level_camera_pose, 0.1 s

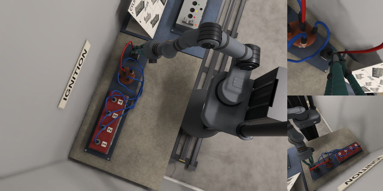R -75 1287 500, -62 74 26, -69 -67 27, 13. Base. Camera 2286, -2 98 18, 100 2 0
R481822375438574526431433527013 B500500500

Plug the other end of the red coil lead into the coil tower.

R482825375439575525430434527000
